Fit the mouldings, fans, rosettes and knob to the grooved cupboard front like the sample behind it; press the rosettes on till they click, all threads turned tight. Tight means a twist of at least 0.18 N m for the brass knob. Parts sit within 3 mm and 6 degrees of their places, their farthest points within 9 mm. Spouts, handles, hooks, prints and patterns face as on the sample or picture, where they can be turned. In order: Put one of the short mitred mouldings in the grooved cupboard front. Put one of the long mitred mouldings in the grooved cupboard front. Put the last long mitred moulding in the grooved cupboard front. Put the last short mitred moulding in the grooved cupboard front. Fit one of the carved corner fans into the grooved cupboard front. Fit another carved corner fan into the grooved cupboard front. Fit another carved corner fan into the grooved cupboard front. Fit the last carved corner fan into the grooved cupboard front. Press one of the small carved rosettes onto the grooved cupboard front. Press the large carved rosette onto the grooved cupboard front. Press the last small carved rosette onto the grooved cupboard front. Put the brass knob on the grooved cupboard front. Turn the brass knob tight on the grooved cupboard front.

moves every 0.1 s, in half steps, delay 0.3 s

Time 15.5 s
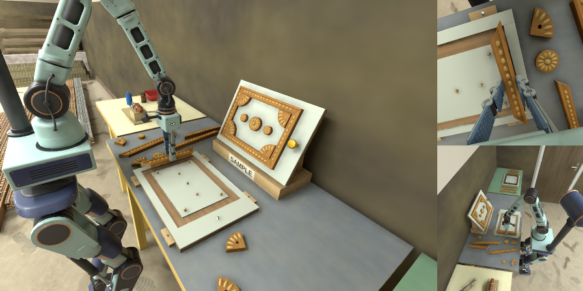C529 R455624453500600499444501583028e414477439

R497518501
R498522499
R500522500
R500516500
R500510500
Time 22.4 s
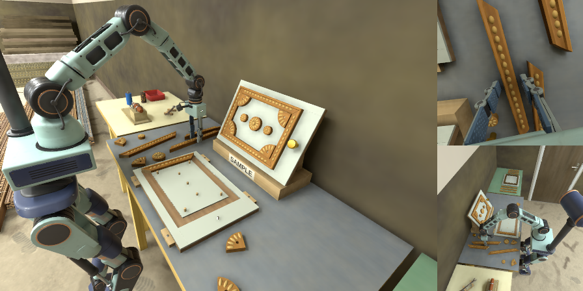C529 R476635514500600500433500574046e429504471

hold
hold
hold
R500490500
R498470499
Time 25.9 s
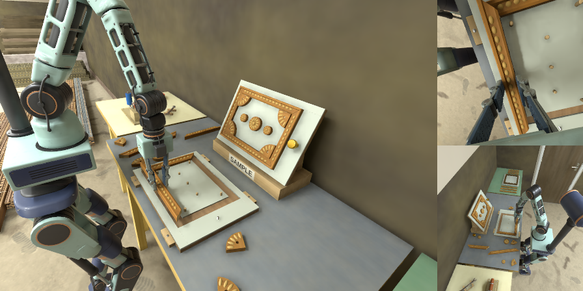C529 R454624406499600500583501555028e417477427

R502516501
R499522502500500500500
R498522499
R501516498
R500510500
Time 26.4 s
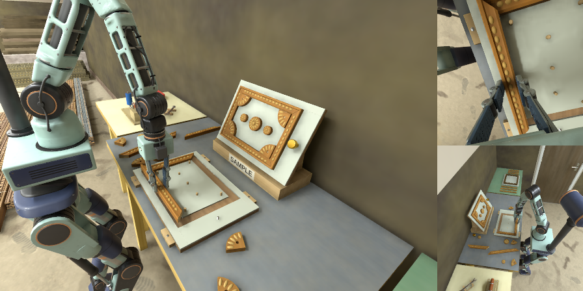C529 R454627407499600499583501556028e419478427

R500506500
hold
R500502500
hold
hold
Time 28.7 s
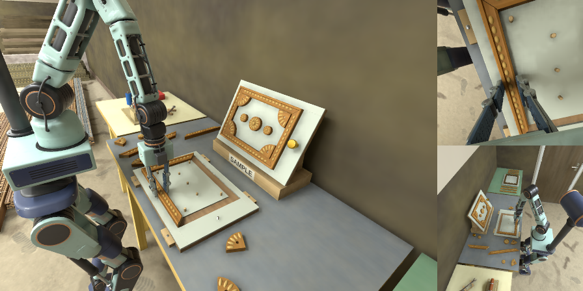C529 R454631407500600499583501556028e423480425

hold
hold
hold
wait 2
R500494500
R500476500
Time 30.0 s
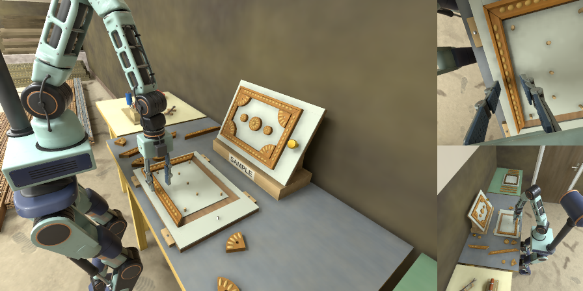C529 R453624410499600499579501561047e416476429

R467502619502436501500
R466502618502434501500
R463502615502436501500
R460500616502436501500
R458500615502436501500
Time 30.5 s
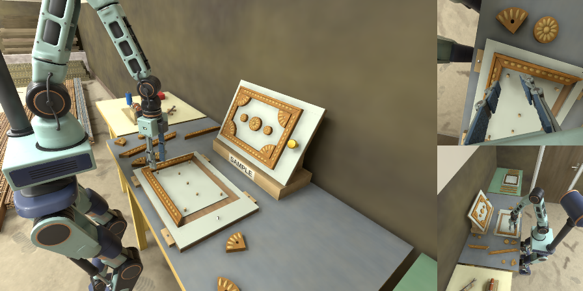C529 R445621440500600499536501593047e405473438

R458500615502436501500
R459502613501436503500
R458504615501434503500
R461504608504438502500
R466506588504446502500
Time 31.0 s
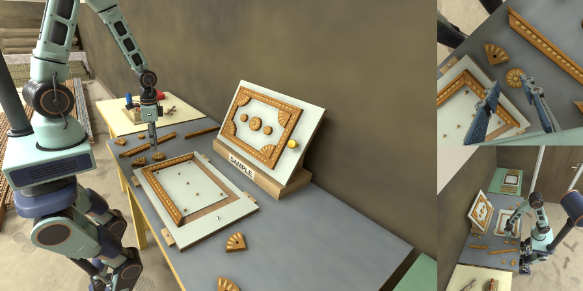C529 R434622471501600499476502597047e399474448

R476510564502458501500
R488514536502472501500
R495514515502484501500
R498506504502492501500
hold
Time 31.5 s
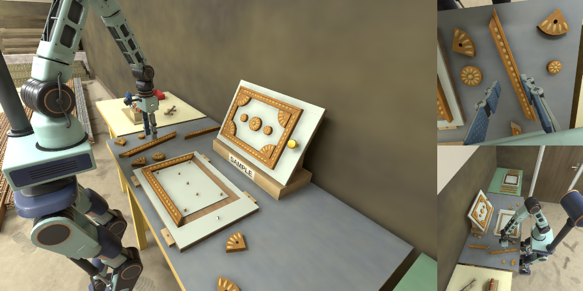C529 R424623497500600499429501571047e399478458

R500500500
hold
R500506500
R503522499498500499500
R503536499
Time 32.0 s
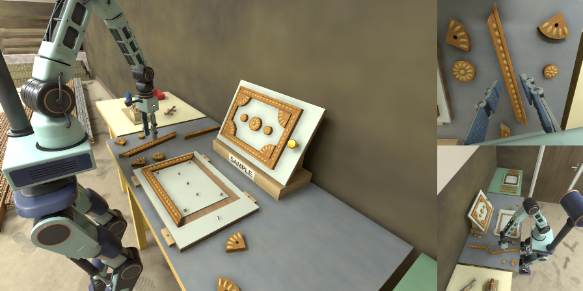C529 R423625499499600500424500565047e400479460

R501540498
R500534500501500498500
R500522500
R500512500
hold
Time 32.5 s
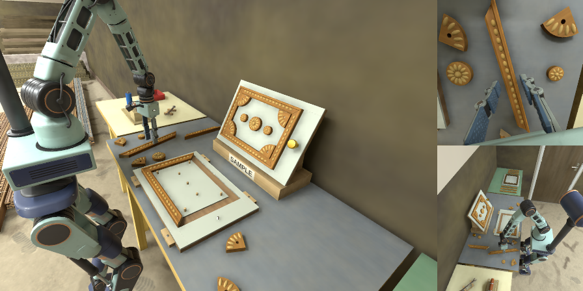C529 R424632499500600499424501565047e403483465

hold
hold
R500500500500500500471
hold
hold
hold
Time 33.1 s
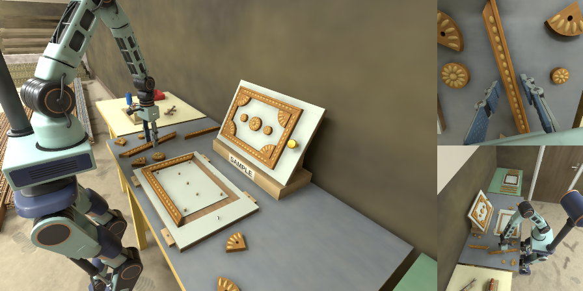C529 R424635498500600499424501565047e404485467

hold
hold
R500492500
R500472500
R505450493500506500500
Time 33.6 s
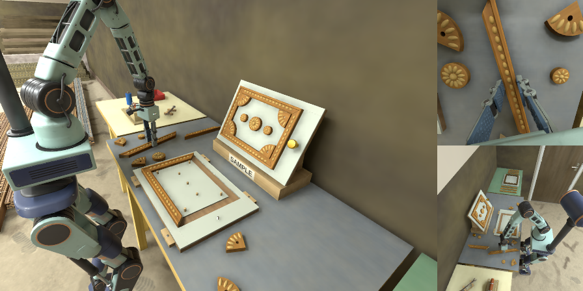C529 R424635498500600499424501565029e404485467

R520434480500518500500
R542436464500534500500
R570456441500550500500
R588476425499560502500
R597490418500566500500
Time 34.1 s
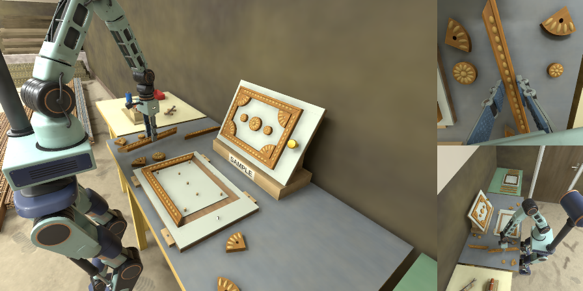C529 R426625497501600499428501569028e400479460

R598498416500566500500
R595502417500564500500
R598500416501564498500
R597500418499564497500
R595500417498564499500
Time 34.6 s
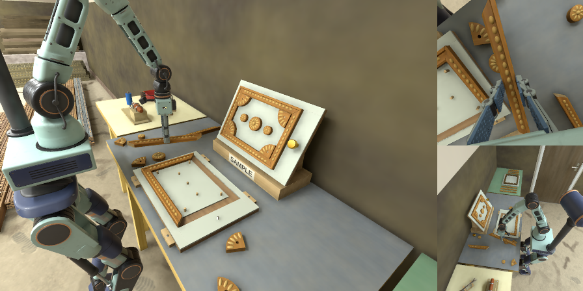C529 R446619480499600500470500595028e406477450

R595500417498562499500
R595500417501562498500
R595502417501564498500
R588506423499562497500
R574514436499554497500
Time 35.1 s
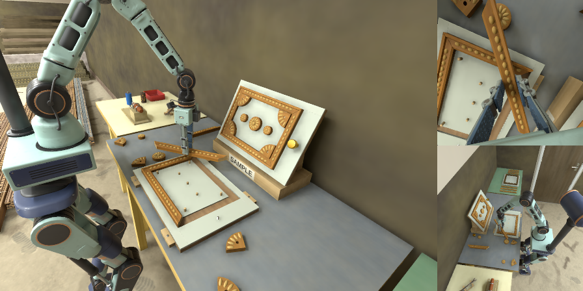C529 R475619455499600500536501593028e419482447

R552520457499542497500
R527522479499530497500
R509518495499516497500
R500508500
R497502501500502500500
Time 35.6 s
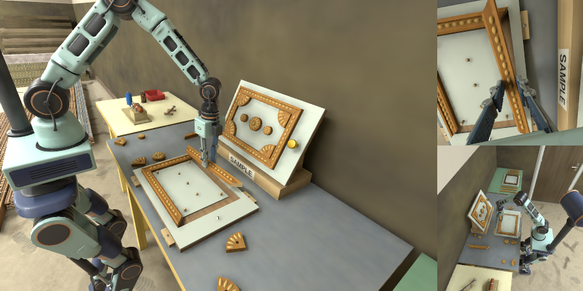C529 R495622438499600500576500565028e433491445

hold
hold
R502502501
R502508501499500502500
R502516501
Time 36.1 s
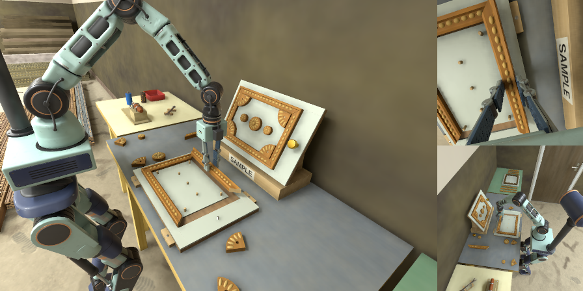C529 R497625436500600500583500556028e434493446

R500522500
R500520500
R500516500
R500510500
R500506500
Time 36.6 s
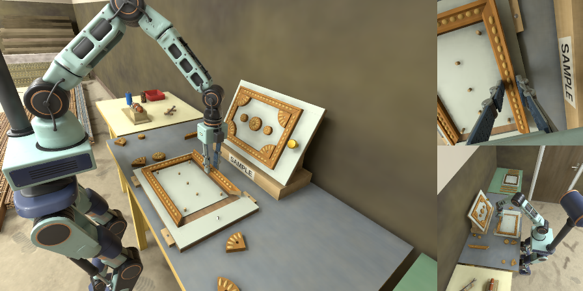C529 R498628436499600500583501556028e436495446

hold
hold
R500500500
R500500500500500500500
hold
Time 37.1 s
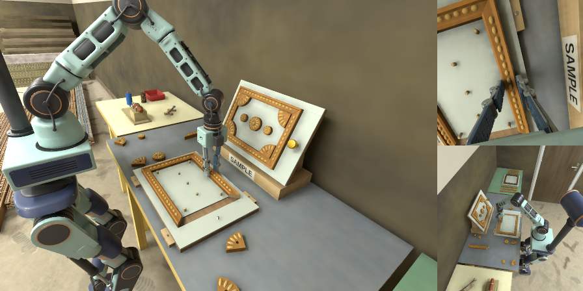C529 R498631436499600500583501555028e438497446

R500502500
R500506500
R500512500
R498518499
R498524499
R498524499
hold
R498520499
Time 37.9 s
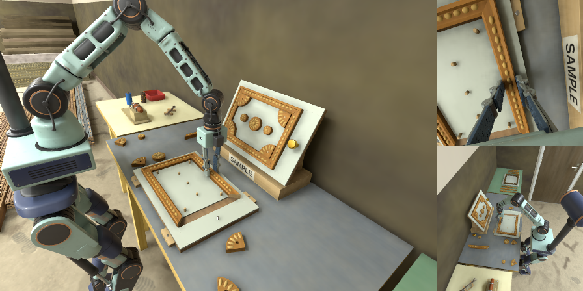C529 R497631436500600500583500556028e438497446

R500512500
R500506500
R500504500
R500504500500500500500
hold
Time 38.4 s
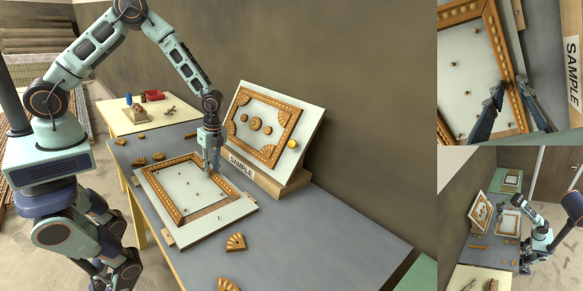C529 R497632436500600499583501556028e438497446

hold
R500500500
hold
hold
hold
R500500500500500500519
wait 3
R500494500
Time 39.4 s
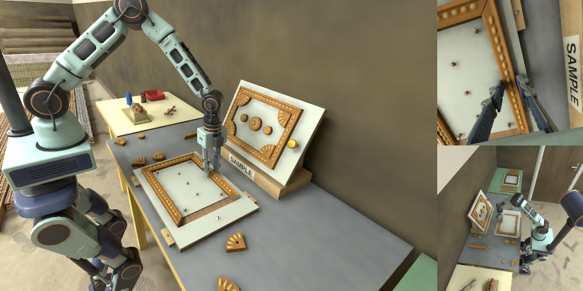C529 R497632436500600499583501556035e438497446

R500476500
R497460512500496500500
R490454544500484500500
R483462578500470500500
R478476606499456502500
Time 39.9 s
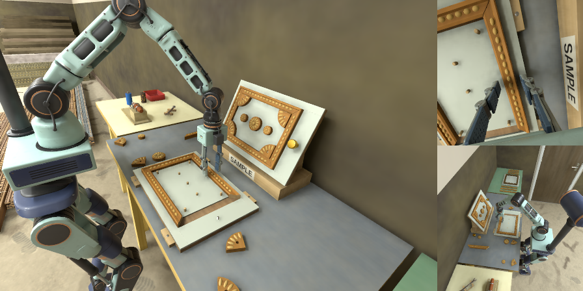C529 R498629436500600499583501556047e437496446

R474490620499446502500
R473498626500444500500
R474500624500444500500
R475502627502442501500
R478502626502444501500
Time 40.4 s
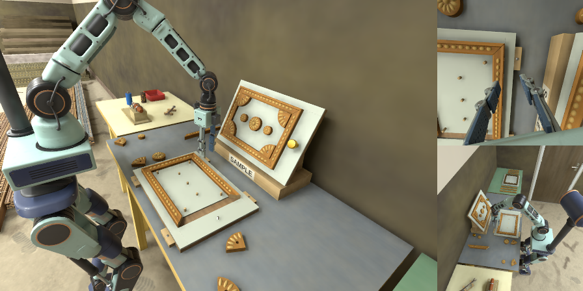C529 R492621461499600499557501582047e428491453

R482502625502444501500
R484502626500442500500
R488502628501442498500
R490502627503444499500
R493504626502444501500
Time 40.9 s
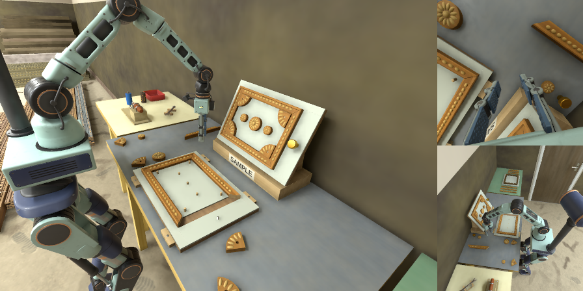C529 R486621492499600499512501599047e425495464

R496506618502446501500
R496508599502454501500
R498510569503464499500
R500516539503474499500
R501516518501486498500
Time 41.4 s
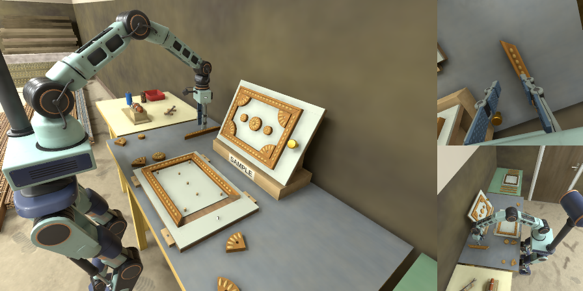C529 R483623529499600499455501589047e427508476

R500508504500494500500
R500500500
hold
hold
R502518501
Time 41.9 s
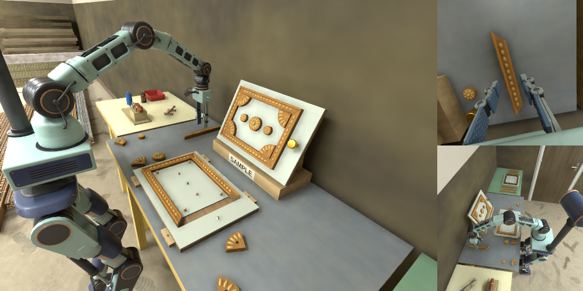C529 R483626537499600499440500580047e428516481

R503534499
R503542499
R502536501503500499500
R500526500
R500516500
